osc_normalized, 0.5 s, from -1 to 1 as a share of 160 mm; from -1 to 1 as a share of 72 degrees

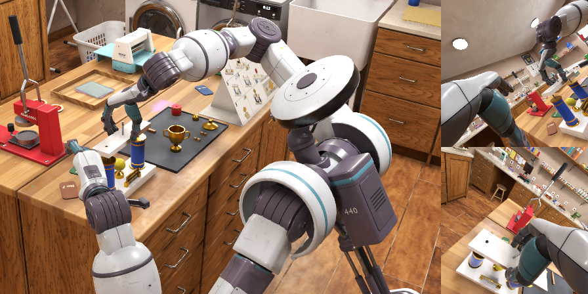R 681 159 194, 0 0 -100, 99 16 0, 52, tips 21 21 153, 34 93 154, 9 94 154. L 565 431 222, 69 -31 -66, -60 28 -75, 119, tips 21 14 152, 30 -130 154, 6 -130 154. Base. Camera -403 1302 1081, 47 -73 -51, -81 -58 8

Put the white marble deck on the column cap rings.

[0.001, 0.002, -0.052, 0.001, 0.001, 0.000, 0.38, -0.006, 0.007, 0.001, 0.000, 0.000, 0.000, 0.000, 0.000, 0.000, 0.000, 0.000, 0.000, 0.000, 0.000, 0.000, -1.00, 0.000, 0.000, 0.000, 0.000, 0.000, 0.000, 0.000, 0.000, 0.000, 0.000, 0.000, 0.000]
